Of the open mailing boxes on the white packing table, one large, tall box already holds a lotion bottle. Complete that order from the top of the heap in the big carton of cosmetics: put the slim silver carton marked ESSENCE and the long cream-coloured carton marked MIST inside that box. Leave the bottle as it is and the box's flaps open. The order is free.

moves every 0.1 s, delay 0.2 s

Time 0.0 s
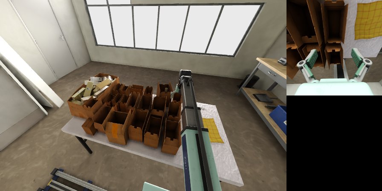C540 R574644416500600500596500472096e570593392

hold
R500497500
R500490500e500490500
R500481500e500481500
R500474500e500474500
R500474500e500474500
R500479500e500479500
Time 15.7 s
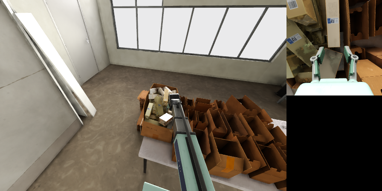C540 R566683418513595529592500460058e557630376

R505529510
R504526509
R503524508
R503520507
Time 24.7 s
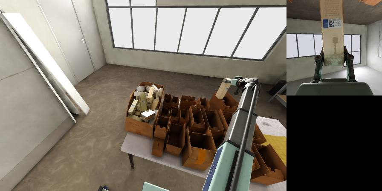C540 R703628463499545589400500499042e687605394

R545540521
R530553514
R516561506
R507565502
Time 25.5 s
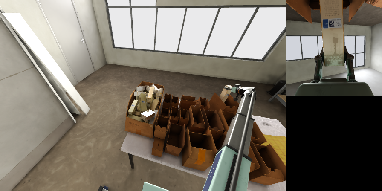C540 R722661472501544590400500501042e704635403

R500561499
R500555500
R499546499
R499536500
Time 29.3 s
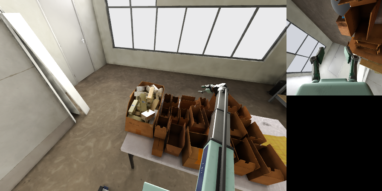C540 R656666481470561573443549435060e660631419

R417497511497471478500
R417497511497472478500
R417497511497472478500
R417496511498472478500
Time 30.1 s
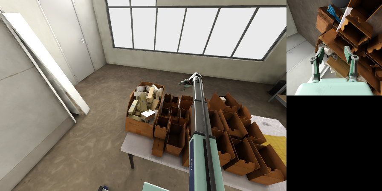C540 R598664489469584545527553420060e605617441

R418496512497472477500
R418496511497472478500
R418496512497472478500
R418496512497472478500
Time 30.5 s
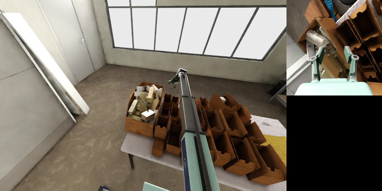C540 R570663493479592533564538433060e574612451

R420496512498473478500
R424497511498474479500
R434501510498477482500
R447506510498481485500
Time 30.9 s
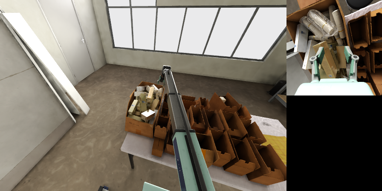C540 R543662497494596526589517457060e543609458

R466514508498488491500
R483520507499494495500
R495517504
R499512502
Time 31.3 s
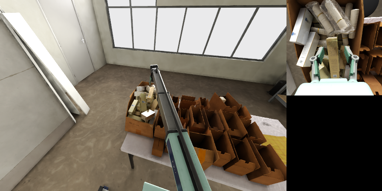C540 R528664500505597524597501475060e527610462

hold
hold
hold
hold
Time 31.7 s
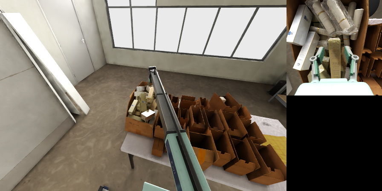C540 R526668501506597523597500477060e525615463

R501511503
R501521506500499500500
R502528508
R502528507
R502526506
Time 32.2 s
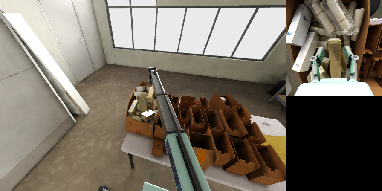C540 R526672502506597523597500477060e526619465

R501522505
R500515504
hold
R500503500
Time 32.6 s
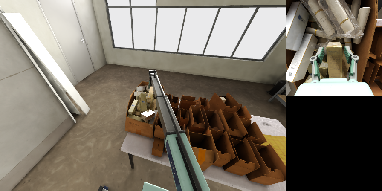C540 R527681505506597523597500478060e526626466

hold
hold
R500500500500500501471
hold
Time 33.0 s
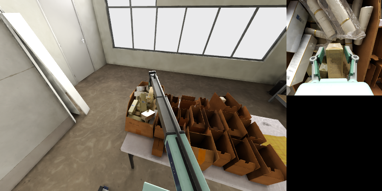C540 R527682505506597523597500478060e526627467

hold
hold
hold
hold
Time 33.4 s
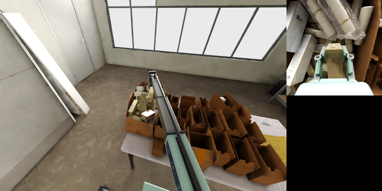C540 R527682505505597524598501478042e527627466

R502495499499500497500
R505491498498500493500
R511492496497500487500
R515495494495501482500
R517498494495501479500
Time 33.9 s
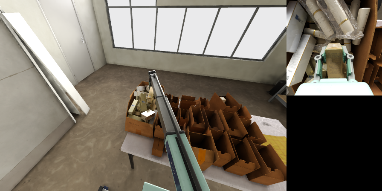C540 R528680504511597522597494478042e525625466

R518499494494501477500
R517500493494501477500
R515503494494501477500
R508510496494501477500
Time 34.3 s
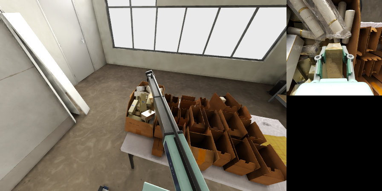C540 R534680502535592517592469478042e518628468

R502516498494500477500
R497519499495500480500
R495518499496500484500
R497511500497500490500
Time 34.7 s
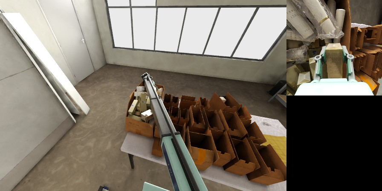C540 R536685501558581511581445481042e508638470

R498506499498500495500
hold
R500500499499500499500
R500499500
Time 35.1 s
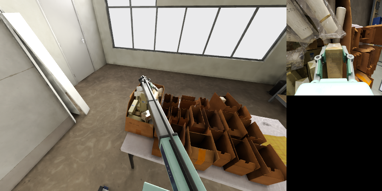C540 R535688501565576510576437482042e503643471

hold
hold
R504506499
R508512498
R510517497
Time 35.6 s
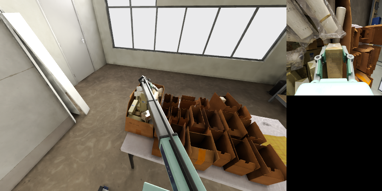C540 R536688501565575510576437482042e503644471

R510517497
R508515497
R507513498
R504509499500501500500
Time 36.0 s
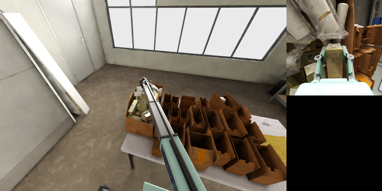C540 R539693500565575510576437483042e506647470

hold
hold
hold
R501503500500500500518
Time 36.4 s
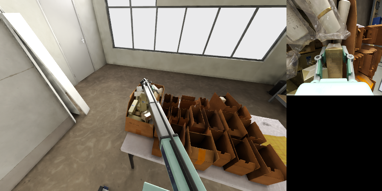C540 R540696500565575509575437482042e507650470

hold
hold
hold
hold
hold
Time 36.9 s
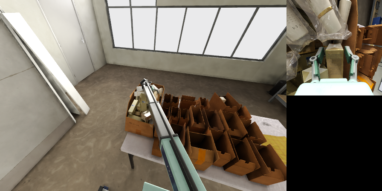C540 R540696500565575509575437483060e507651470

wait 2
R490489498
R481478497500500501500
R470468495501501502500
R463465494501501504500
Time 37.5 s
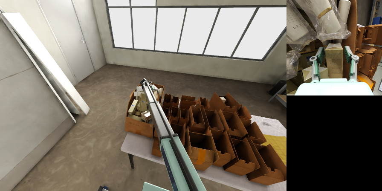C540 R538693499565575509576437482060e505648470

R454462492502502507500
R446459490503503510500
R438459487503504512500
R433461487504504513500
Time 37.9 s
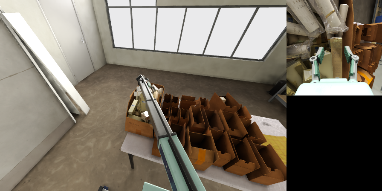C540 R526683498561579510579441480060e498639468

R430466486504504514500
R428470486504504515500
R429477486504504515500
R432484487504504514500
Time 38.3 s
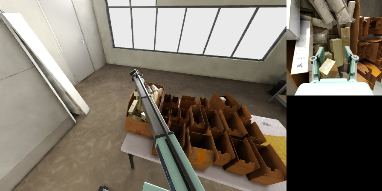C540 R501669493547587511586457473060e481620462

R442495489503503512500
R454505492503503510500
R473514496502502507500
R489519499
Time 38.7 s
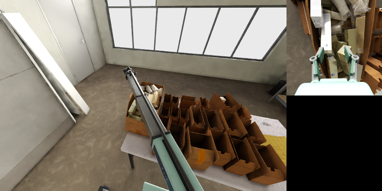C540 R480666489535593513590471468060e469614458

R499516501500500502500
R502510501
hold
hold
